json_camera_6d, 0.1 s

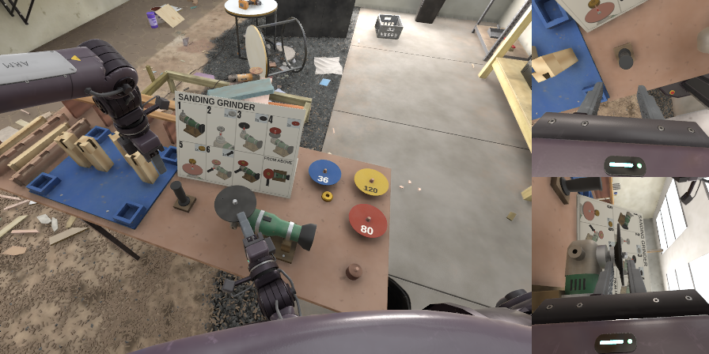R -62 113 627, -40 -73 55, 0 -60 -80, 20. L -302 -38 648, 0 60 80, 74 54 -40, 52. Base. Camera 723, 0 -60 -80
{"right": {"position": [-0.062, 0.113, 0.627], "rotation": [-0.915, 0.325, -0.240, -0.001, -0.596, -0.803], "gripper": 0.020}, "left": {"position": [-0.302, -0.038, 0.648], "rotation": [0.672, -0.593, 0.443, 0.740, 0.539, -0.402], "gripper": 0.052}, "base": [0.000, 0.000, 0.000]}

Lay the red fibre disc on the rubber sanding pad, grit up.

{"right": {"position": [-0.053, 0.126, 0.613], "rotation": [-0.918, 0.319, -0.235, -0.002, -0.597, -0.802], "gripper": 0.046}, "left": {"position": [-0.302, -0.038, 0.647], "rotation": [0.672, -0.592, 0.444, 0.740, 0.540, -0.401], "gripper": 0.052}, "base": [0.000, 0.000, 0.000]}
